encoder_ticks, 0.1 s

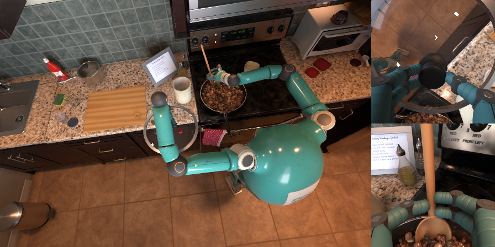R joints 116 31 -85 83 -143 60 -6, 685 98 134, 86 23 -45, 27 -96 1, 4, tips 0 -13 130, 12 9 131, -12 9 131. L joints 154 108 -108 90 -72 116 35, 377 499 244, 0 -1 -100, 93 37 -1, 33, tips 0 26 145, 12 -24 146, -12 -24 146. Torso joints 437. Base. Camera -85 507 1124, 43 -9 -90, -37 -93 -8
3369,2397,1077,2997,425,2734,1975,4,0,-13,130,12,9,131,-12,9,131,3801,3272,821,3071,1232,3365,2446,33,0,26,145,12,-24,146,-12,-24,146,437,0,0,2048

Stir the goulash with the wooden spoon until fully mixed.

3370,2399,1078,2995,428,2732,1971,0,0,4,117,12,-6,121,-12,-6,121,3802,3270,823,3068,1233,3368,2446,18,0,-4,133,12,0,136,-12,0,137,437,0,0,2048
